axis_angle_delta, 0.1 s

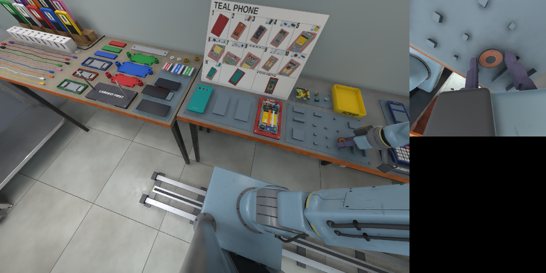R 360 -221 842, 17 26 -95, 71 -71 -7, 44. Base. Camera 1 204 1310, 44 14 -89, 31 -95 0

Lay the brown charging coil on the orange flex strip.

position: 0.0 0.0 0.0; gripper: 4.1
base: 0.0 0.0 0.0
